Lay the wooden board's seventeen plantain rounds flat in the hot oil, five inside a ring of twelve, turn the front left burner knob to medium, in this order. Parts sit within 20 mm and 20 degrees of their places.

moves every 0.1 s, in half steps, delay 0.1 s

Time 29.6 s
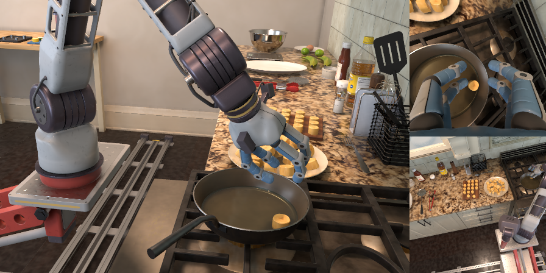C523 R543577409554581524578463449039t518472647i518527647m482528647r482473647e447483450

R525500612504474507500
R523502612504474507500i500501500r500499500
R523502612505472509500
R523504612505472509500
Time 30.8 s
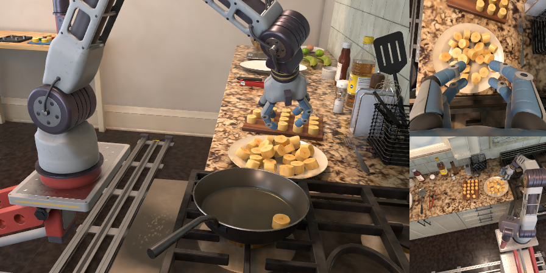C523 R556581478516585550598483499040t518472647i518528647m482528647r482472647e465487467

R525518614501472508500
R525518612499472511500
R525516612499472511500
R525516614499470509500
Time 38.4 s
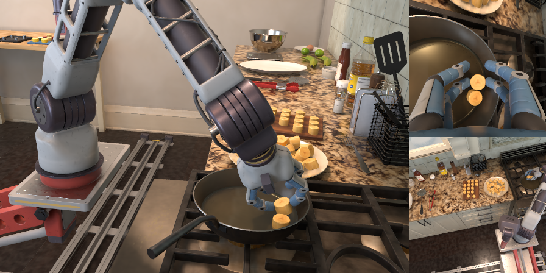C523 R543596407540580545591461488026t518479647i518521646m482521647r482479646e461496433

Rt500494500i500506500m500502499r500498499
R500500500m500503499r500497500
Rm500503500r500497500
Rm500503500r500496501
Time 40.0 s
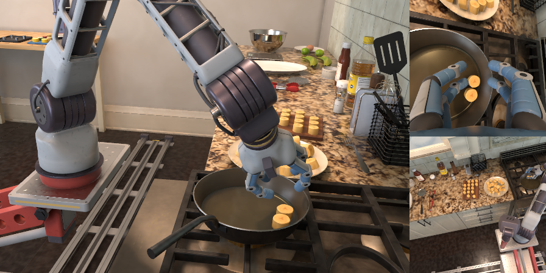C523 R543583408540580545591461488038t518473647i518527646m482527646r482473646e457490439

R531468593501486508500
R532486607501486508500
R536502613501484510500
R534502613501484510500
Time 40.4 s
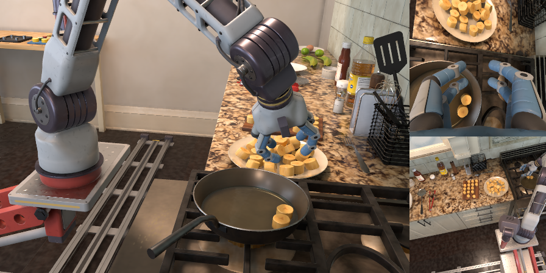C523 R548577425532582548594466496040t518472647i518528646m482528646r482473646e458488446

R536504613501484510500
R536504613501484510500
R536506613501484510500
R536510614499484511500
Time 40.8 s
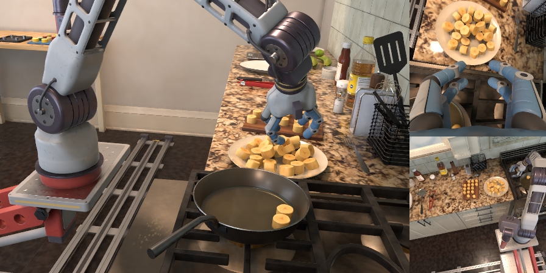C523 R554577448520584551596473506040t518472647i518528646m482528646r482472646e464489454

R534510613499484511500
R536512613499484509500
R536514613499484509500
R536516613499484511500
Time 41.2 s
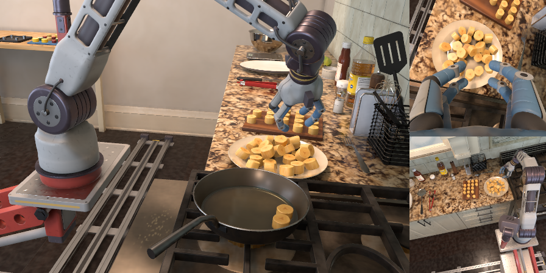C523 R561579471508585552596480517040t518472647i518528646m482528646r482472646e471491462

R536518613499482511500
R536518613499482511500
R534520613497482509500
R534520613497484509500
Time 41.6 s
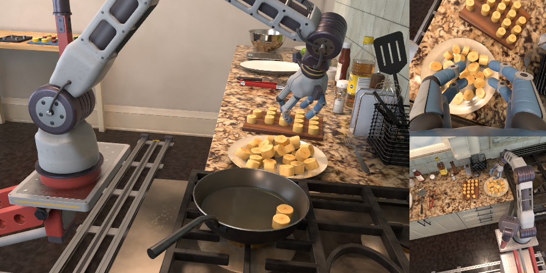C523 R568583497494586550594489531040t518472647i518528646m482528646r482472646e485500474

R534520613497484509500
R536524613497484509500
R535530611499486509500
R534536607498488507500
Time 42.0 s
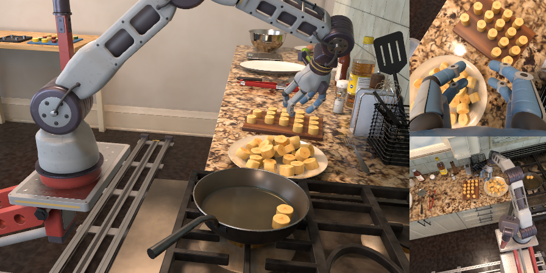C523 R574588520482587546591496542040t518472647i518528646m482528646r482472646e496511485

R528542596499490504500
R523542581499494503500
R516536556
R510524532500500500500
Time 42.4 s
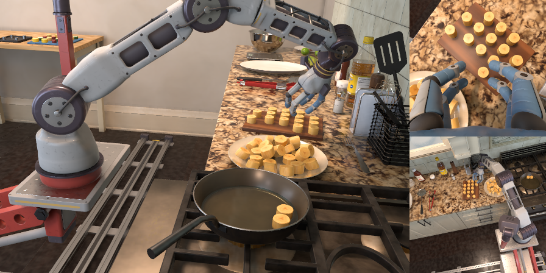C523 R580596538476587544588500547040t518472647i518528646m482528646r482472646e504524494

R504512513
hold
R500500500
hold
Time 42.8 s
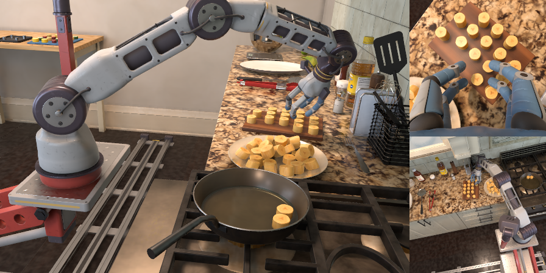C523 R580598541476587544588500547040t518472647i518528646m482528646r482472646e505525495

hold
R498510501
R498522501
R496536501
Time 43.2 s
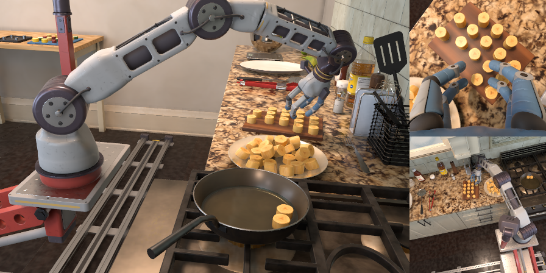C523 R580599541477587544588500547040t518472647i518528646m482528646r482472646e505525496

R496544501t500502500i500499500m500499500r500501500
R496538501t500505500i500495500m500495500r500504500
R500526500t500505500
R500512500t500505500i500495500m500495500r500504500
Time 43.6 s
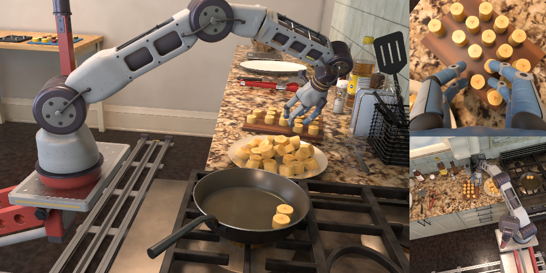C523 R580606541476587544588500547037t518474647i518527646m482527646r482474646e506527496

Rt500501500i500499500m500499500r500500501
Rt500505498i500493498m500493498r500507498
R500498500t500510497i500486496m500486496r500514496
R500482500t500512496i500484494m500483494r500517494
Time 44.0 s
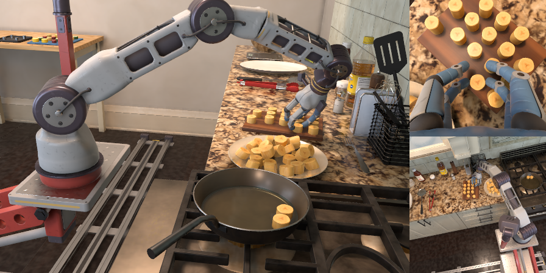C523 R580608541476587544588500547027t518479646i518522646m482522646r482477646e506527496

R500464500t500507498i500490497m500486496r500514496
R500452500t500492503i500510504m500501501r500501501
R500456500
R500472500
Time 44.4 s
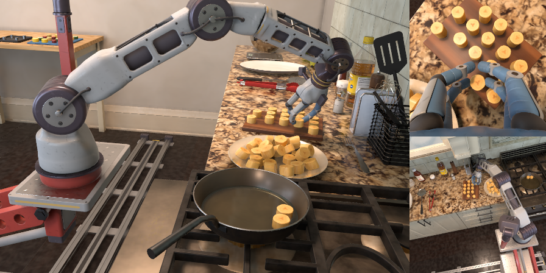C523 R580601541477587544588500547014t518484645i518514644m482521647r482478647e504524496

R500488500
hold
R500500500r500503500
Rm500498500
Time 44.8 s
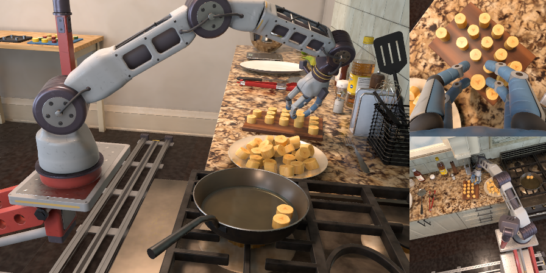C523 R580598541477587544588500547026t518479647i518521647m482522647r482478647e504524496

Rr500503499
hold
R499498498m500497499
R496488489
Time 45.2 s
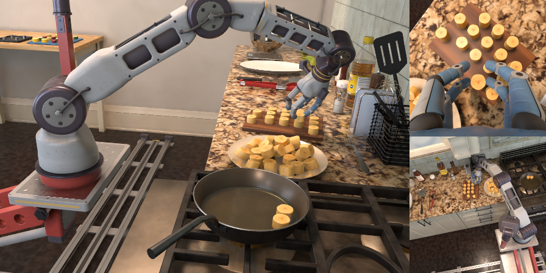C523 R580599541477587544588500547026t518479647i518521647m482523647r482479647e504524495

R492474473m500496499r500503499
R483458445501500497500m500496499
R475448420503500495500
R469450401505502494500
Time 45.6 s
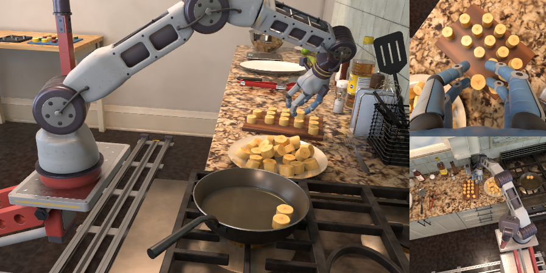C523 R578594536477587544588499547026t518479647i518521647m482522647r482478647e502520492

R466460393504502492500
R463472388504502492500m500495499
R462478386503502491500m500495498
R461482384505502490500
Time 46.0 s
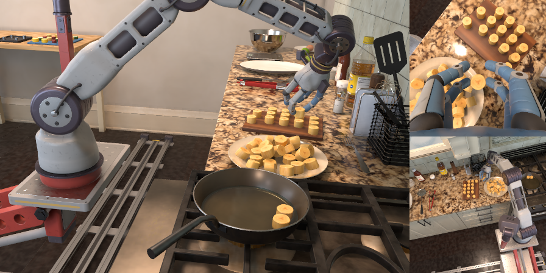C523 R571585512483586548589492546026t518479647i518521647m482522647r482478647e490504478

R461482384505502490500r500504498
R461484384503504491500
R464484386503504491500
R462484386503502491500r500505499
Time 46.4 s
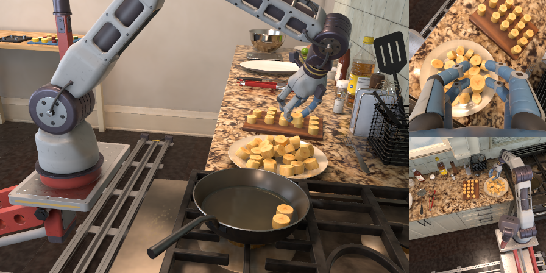C523 R563582488491585551589484543026t518479647i518521647m482521646r482478646e480497468

R461488384505502490500
R461490384505502490500
R463494384503502491500m500495499
R464496386503502491500r500506499
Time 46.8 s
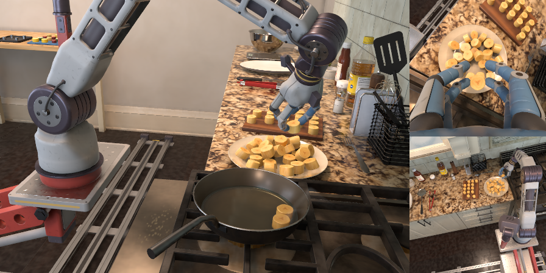C523 R556579465498584555588476541026t518479647i518521647m482521646r482478647e473493457

R461498384503504491500
R461502384503504491500
R461502384503502491500
R463504384503502491500
